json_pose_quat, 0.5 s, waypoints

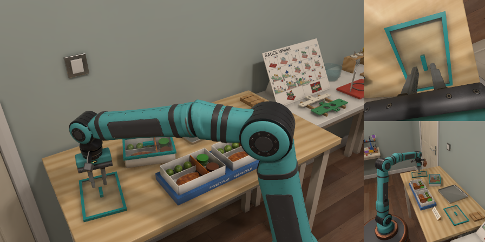R 611 421 63, 1 0 -100, 22 97 0, 28. Base. Camera -297 609 812, 74 -43 -51, -52 -85 -4
{"arm": {"position": [0.611, 0.421, 0.063], "rotation": [0.004, 0.112, 0.994, 0.000], "gripper": 0.028}, "base": [0.000, 0.000, 0.000]}

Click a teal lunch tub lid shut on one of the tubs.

{"arm": {"position": [0.610, 0.421, 0.025], "rotation": [-0.001, 0.111, 0.994, 0.001]}}
